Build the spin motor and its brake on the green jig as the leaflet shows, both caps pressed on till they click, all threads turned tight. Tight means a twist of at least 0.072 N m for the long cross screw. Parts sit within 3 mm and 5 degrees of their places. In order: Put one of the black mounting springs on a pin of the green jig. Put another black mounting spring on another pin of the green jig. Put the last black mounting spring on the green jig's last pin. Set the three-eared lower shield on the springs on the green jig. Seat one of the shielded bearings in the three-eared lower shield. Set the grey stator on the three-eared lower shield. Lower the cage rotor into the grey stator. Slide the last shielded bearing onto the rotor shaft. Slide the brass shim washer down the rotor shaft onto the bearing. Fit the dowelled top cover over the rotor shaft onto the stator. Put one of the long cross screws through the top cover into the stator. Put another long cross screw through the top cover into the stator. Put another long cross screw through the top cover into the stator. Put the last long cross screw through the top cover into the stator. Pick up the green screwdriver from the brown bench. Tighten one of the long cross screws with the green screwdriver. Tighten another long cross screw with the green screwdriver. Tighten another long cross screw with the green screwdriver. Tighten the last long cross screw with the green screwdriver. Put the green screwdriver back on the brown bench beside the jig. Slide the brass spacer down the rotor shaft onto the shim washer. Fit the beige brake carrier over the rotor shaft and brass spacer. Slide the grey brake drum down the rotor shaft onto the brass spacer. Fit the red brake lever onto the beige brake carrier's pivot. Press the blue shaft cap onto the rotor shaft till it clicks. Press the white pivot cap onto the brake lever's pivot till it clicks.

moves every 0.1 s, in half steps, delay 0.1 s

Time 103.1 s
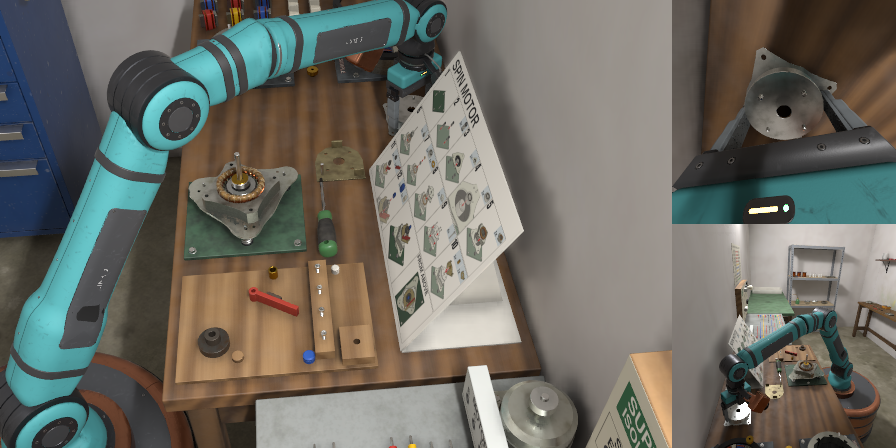C546 R537746564500600500425500434095

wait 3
R499478498
R498452496
R491414491
R479386483500502500500
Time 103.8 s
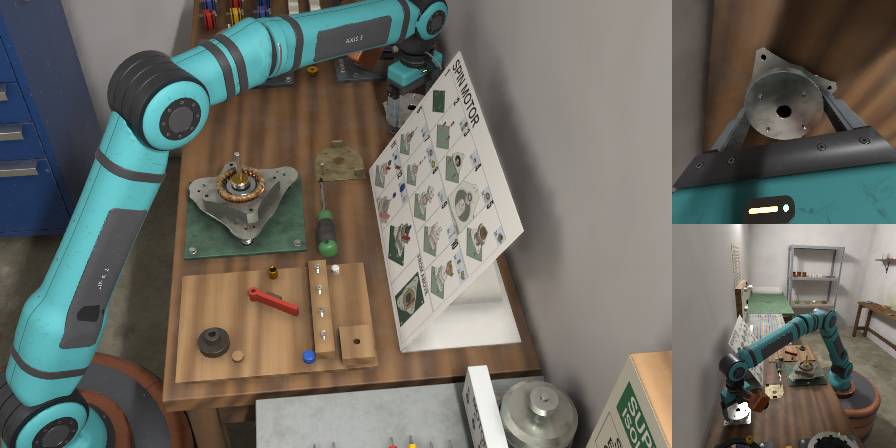C546 R537744564500600500425500434095

R455384463500508500500
R432396445500512500500
R413416427500516500500
R401428419500516500500
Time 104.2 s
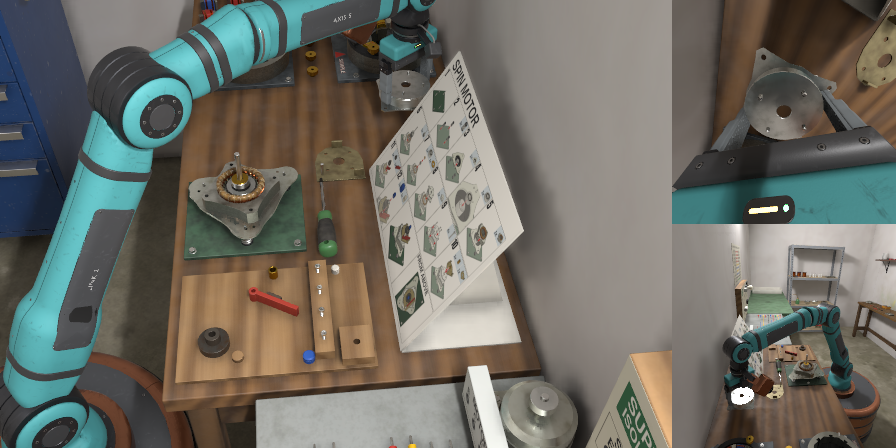C546 R531726559500600500423500436095

R397438417500518500500
R395442416500518500500
R396442415498518501500
R394442414498518501500
